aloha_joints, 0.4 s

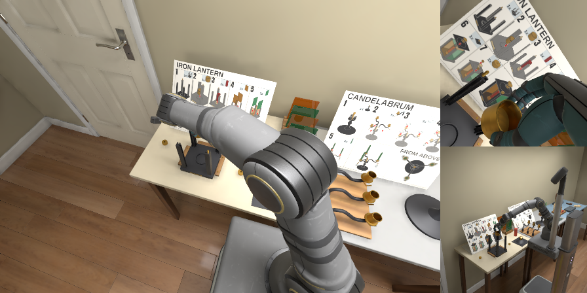R joints -59 28 -1 90 -42 53 81, 401 370 220, 0 -8 -100, 100 -2 0, 39, tips 13 12 104, 20 65 106, 5 64 105. Torso joints 567. Base. Head 16 56. Camera 8 180 747, 54 15 -83, 28 -96 0
[-1.024, 0.485, -0.021, 1.572, -0.741, 0.931, 1.414, 0.49, 0.013, 0.012, 0.104, 0.020, 0.065, 0.106, 0.005, 0.064, 0.105, 0.567, 0.000, 0.000, 0.000, 0.280, 0.978]

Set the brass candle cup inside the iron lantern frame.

[-1.039, 0.534, -0.036, 1.609, -0.779, 0.863, 1.481, 0.31, 0.013, 0.021, 0.103, 0.019, 0.061, 0.104, 0.005, 0.060, 0.104, 0.567, 0.000, 0.000, 0.000, 0.279, 0.978]
